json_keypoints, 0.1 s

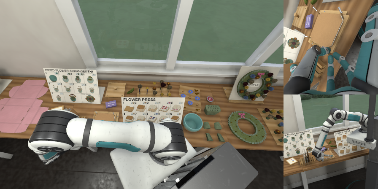R 422 331 83, 34 -62 -70, -21 68 -70, 12, tips 0 -14 146, 113 -37 129, 9 11 146, -9 12 147, -111 -36 131. Base. Camera 3 153 942, 49 -30 -82, -52 -86 0
{"arm": {"points": [381.6, 405.5, 167.6, 425.6, 319.6, 94.4, 418.8, 341.6, 71.7], "thumb": [0.0, -14.1, 146.2], "index": [113.0, -36.7, 128.8], "middle": [8.5, 11.0, 146.3], "ring": [-8.7, 11.6, 146.9], "little": [-111.0, -35.8, 131.0]}, "base": [0.0, 0.0, 0.000]}

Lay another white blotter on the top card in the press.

{"arm": {"points": [413.9, 406.8, 195.7, 435.5, 324.7, 109.3, 431.7, 350.3, 90.0], "thumb": [0.0, -13.6, 145.8], "index": [112.7, -36.2, 129.1], "middle": [8.7, 11.0, 146.3], "ring": [-8.6, 12.2, 146.7], "little": [-114.1, -36.8, 127.8]}, "base": [0.1, 0.1, 0.000]}
